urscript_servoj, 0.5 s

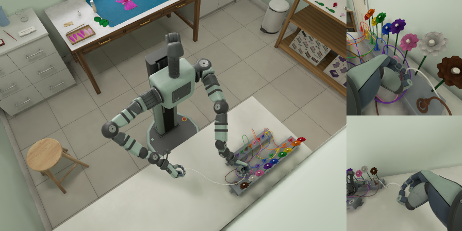R joints 143 73 5 119 -13 7 -20, 510 -255 173, 30 82 -49, 94 -34 1, 0, tips 14 30 91, 16 44 92, 6 37 56, -8 35 49. L joints 86 -12 43 41 46 34 69, 730 50 63, 81 -33 -49, -34 -94 8, 0, tips 15 -30 90, 16 -44 92, 6 -38 53, -8 -36 47. Torso joints 682. Base. Camera 850 -533 1570, -43 27 -86, 58 82 -3
servoj([2.4902, 1.2689, 0.0903, 2.0842, -0.2296, 0.1195, -0.3537]) # right
rq_move(255) # right
set_thumb([0.014, 0.030, 0.091]) # right
set_index([0.016, 0.044, 0.092]) # right
set_middle([0.006, 0.037, 0.056]) # right
set_ring([-0.008, 0.035, 0.049]) # right
servoj([1.4975, -0.2074, 0.7492, 0.7098, 0.8092, 0.5886, 1.2037]) # left
rq_move(255) # left
set_thumb([0.015, -0.030, 0.090]) # left
set_index([0.016, -0.044, 0.092]) # left
set_middle([0.006, -0.038, 0.053]) # left
set_ring([-0.008, -0.036, 0.047]) # left
set_torso([0.682])
set_base([0.000, 0.000, 0.0000])

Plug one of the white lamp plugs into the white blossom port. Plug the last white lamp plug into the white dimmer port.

servoj([2.4897, 1.2683, 0.0910, 2.0832, -0.2294, 0.1187, -0.3525]) # right
set_thumb([0.015, 0.034, 0.089]) # right
set_index([0.016, 0.040, 0.090]) # right
set_ring([-0.008, 0.036, 0.049]) # right
servoj([1.4845, -0.2196, 0.7494, 0.6868, 0.8068, 0.5815, 1.1945]) # left
set_thumb([0.016, -0.037, 0.087]) # left
set_index([0.017, -0.038, 0.088]) # left
set_base([0.000, 0.000, -0.0001])
